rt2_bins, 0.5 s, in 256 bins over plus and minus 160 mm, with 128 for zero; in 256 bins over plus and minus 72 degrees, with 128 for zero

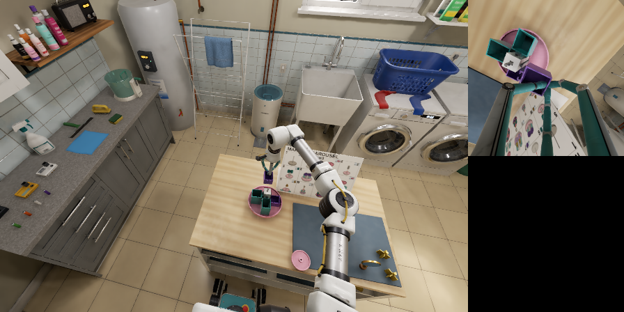R 693 -59 201, 3 0 -100, 100 4 3, 0, tips 0 -4 198, 4 5 198, -3 6 197. Base. Camera 57 10 1110, 61 12 -78, 19 -98 0

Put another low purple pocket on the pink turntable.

0 120 126 115 128 127 126 148 128 128 128 128 128 128 128 128 128 128 127 128
